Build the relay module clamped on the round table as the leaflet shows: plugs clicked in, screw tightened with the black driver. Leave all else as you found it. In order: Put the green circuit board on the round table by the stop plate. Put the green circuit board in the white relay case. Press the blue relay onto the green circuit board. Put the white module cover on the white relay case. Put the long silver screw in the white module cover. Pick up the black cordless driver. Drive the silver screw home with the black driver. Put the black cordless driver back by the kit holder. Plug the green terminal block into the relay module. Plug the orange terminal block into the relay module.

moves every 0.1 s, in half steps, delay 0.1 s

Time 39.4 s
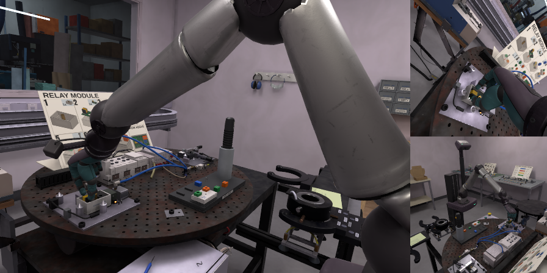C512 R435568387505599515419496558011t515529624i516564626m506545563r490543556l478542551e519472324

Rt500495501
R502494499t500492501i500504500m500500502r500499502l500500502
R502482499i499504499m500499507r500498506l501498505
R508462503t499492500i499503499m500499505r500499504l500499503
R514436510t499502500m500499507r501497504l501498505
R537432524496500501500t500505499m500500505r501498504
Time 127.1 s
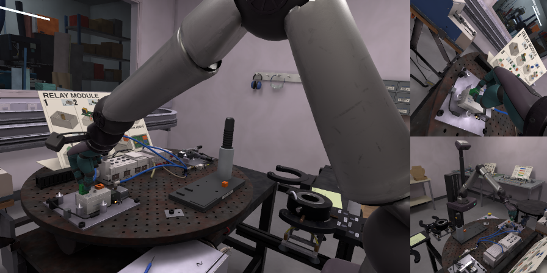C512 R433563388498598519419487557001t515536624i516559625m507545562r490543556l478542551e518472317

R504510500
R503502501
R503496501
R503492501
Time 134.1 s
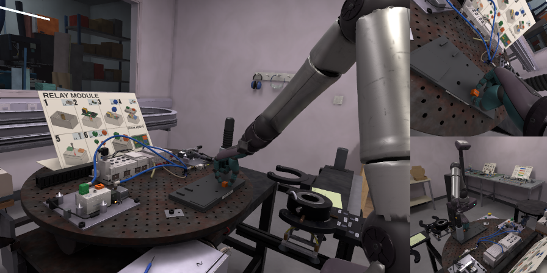C512 R524573436505599513416497554011t515528624i515566625m506543574r490540566l478539559e567463355

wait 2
Rt500505500i500496500
hold
Rt500505500i500495500
Rt500504500i501495500
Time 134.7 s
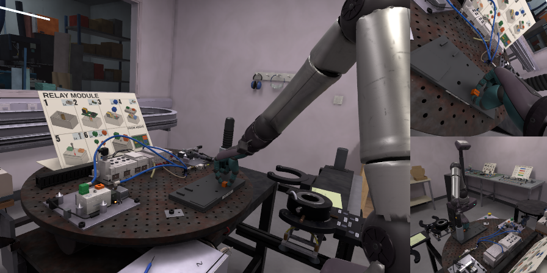C512 R524573436505599514416497554006t515532624i515563625m506543574r490540566l478539559e567463355

Rt500504500i501495500
Rt500501500i500499500
Rt500505498i500495498m500500499r500500498l500500499
Rt501506498i501495498m500500497r500500497l501500497
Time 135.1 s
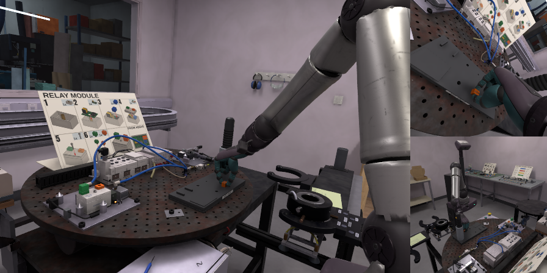C512 R524573436505599514416497554003t515533625i516560626m506543574r490540566l478539559e567463355

Rt501507498i501493498
Rm500500497r500500497l501501497
Rm500500497r500500497
Rm500500497l500501498
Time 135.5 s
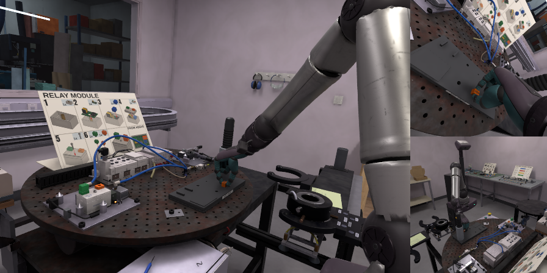C512 R524573436505599514416497554002t515534624i516559625m507543571r490540563l479539556e567463355

Rm500500497r500501498l500501498
hold
R502496499t501509498i501493498m500501498r500501498
R502486499t501511497i502491497m500500497r500501498l500501499
R499472498i502490497m500500497r500501497l500501498
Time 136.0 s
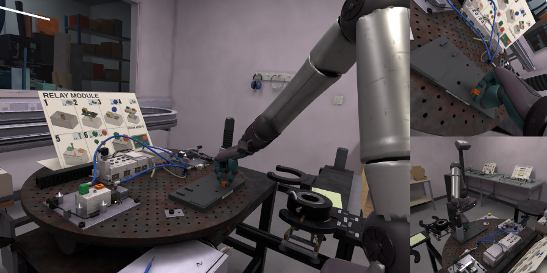C512 R524573436505599513416497554002t515534624i516559625m507544567r490541560l479541554e567463355

R494446496m500500497
R486424490m500501498r500501498
R462416480l500500499
R437424468
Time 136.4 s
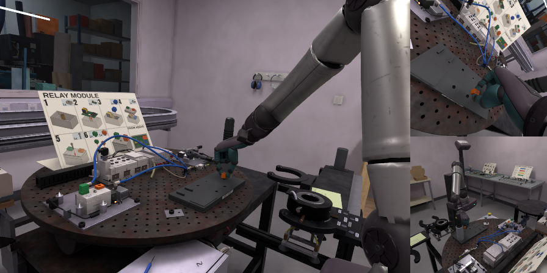C512 R522563435504599514416496554002t515535624i516559626m507545564r490543557l478542552e566461349

R412446459
R396468452
R388484446
R385490445
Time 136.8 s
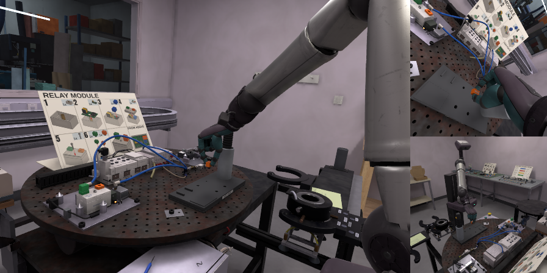C512 R507555428505599513416497554002t515535624i516559626m507545563r490543556l478542551e561458341

R385490445
R385492445
R385492445
R385492445
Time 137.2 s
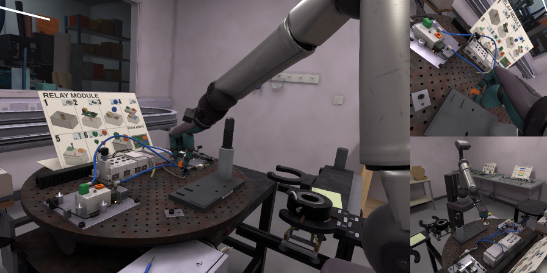C512 R486553419505599513416497554002t515535624i516559626m507545563r490543556l478542551e554459337

R384492443
R384490443
R385492445e429520469
R385492445e426522468
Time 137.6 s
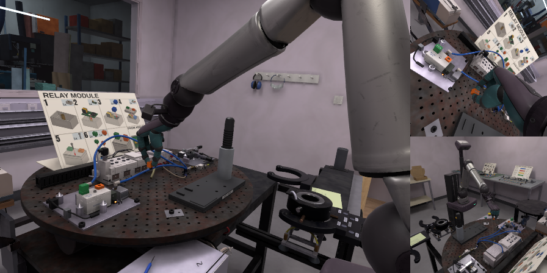C512 R466552409505599513416497554002t515535624i516559626m507545563r490543556l478542551e544460334

R385492445e426526468
R390496447e430530473
R408516456e437532481
R430536467
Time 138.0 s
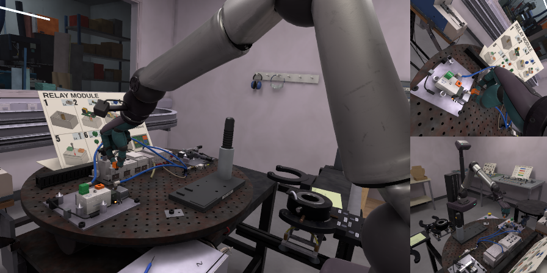C512 R446551400505599513416497554002t515535624i516559626m507545563r490543556l478542551e531465328

R460544479t502511497m500500499
R484538491
R497524497
hold
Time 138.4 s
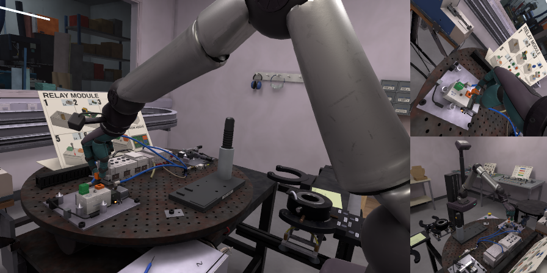C512 R438558396505599514416497554002t516535624i516559626m507545563r490543556l478542551e524469327

hold
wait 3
R503498501
R503498503
hold
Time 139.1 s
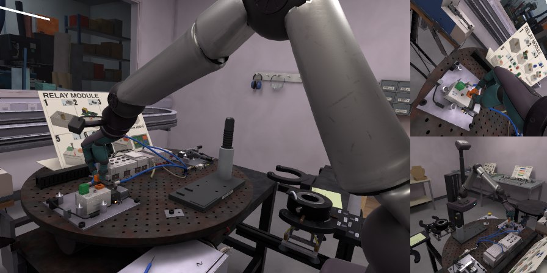C512 R438559396505599514416497554002t516535625i516559626m507545562r490543556l478542551e523470327

hold
hold
R502498499500502500500
hold
hold
